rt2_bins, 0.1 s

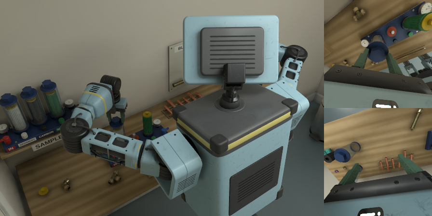R 402 -331 270, 0 1 -100, 0 100 1, 110. L 469 250 222, 0 0 -100, -65 -76 -1, 52. Base. Camera -510 582 1190, 64 -38 -67, -53 -85 -2

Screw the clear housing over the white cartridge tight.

0 128 128 128 128 128 128 0 128 128 128 127 128 140 135 128 128 128
